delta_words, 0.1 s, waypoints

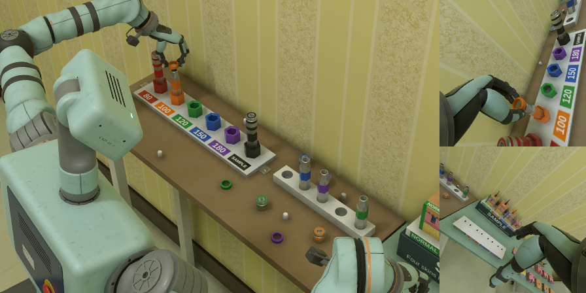R 207 907 633, 0 100 0, 82 0 57, 81, tips 13 -10 103, 18 89 104, 3 90 105. L -173 1098 1527, 0 100 -1, -98 0 -21, 21, tips 13 -22 104, 20 -56 106, 5 -54 105. Base. Camera 1237, -3 67 74, 100 5 0

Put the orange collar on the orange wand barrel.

R right 0 L down 13 cw 1 close 14t501493499i499504498m500503499 B500499500
